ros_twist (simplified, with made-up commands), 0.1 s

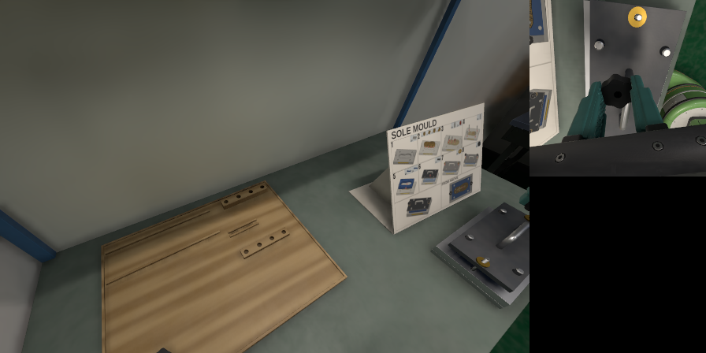R 409 -577 155, 0 1 -100, -99 -17 0, 31. Base. Head -35 42. Camera 511 147 540, 61 -42 -67, -57 -82 0

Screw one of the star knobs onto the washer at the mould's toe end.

twist: {linear: {x: -0.092, y: -0.161, z: -0.044}, angular: {x: -0.03, y: -0.08, z: 0.17}}
gripper: {position: 0.000}
cmd_vel: {linear: {x: 0.000, y: 0.000}, angular: {z: 0.00}}
head: {pan: 0.00, tilt: 0.00}
